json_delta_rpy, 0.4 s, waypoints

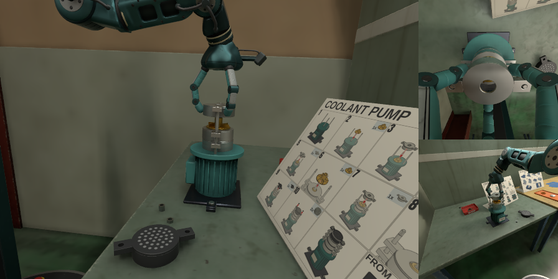R 597 14 228, 0 0 -100, -58 -81 0, 73, tips 0 -45 152, 38 22 152, -40 23 152. Base. Camera 580 -582 287, -1 97 -23, 100 2 5

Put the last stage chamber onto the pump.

{"arm": {"position": {"x": -1.2, "y": -0.1, "z": -3.5}, "rotation": {"roll": 0.2, "pitch": 0.0, "yaw": -0.1}, "grip": 0.40, "thumb": {"thumb_x": 0.0, "thumb_y": 17.6, "thumb_z": -4.5}, "index": {"index_x": -21.8, "index_y": -11.9, "index_z": -5.9}, "middle": {"middle_x": 21.8, "middle_y": -13.3, "middle_z": -6.5}}, "base": {"forward": 0.1, "left": 0.0, "turn_left": 0.0}}
